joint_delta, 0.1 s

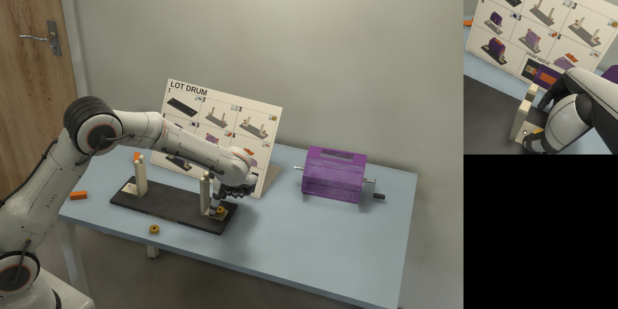R joints 25 35 95 42 47 -84, 689 -127 45, -7 26 -96, 98 20 -1, 43, tips 23 14 179, 21 97 178, 9 62 105, -14 57 94, -30 55 84. Torso joints 414. Base. Camera -355 -853 1116, 68 45 -58, 56 -83 1

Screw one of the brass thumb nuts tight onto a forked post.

R511530450486520502474t501528497i500499500m500500500r500500500l500500500 B500500501
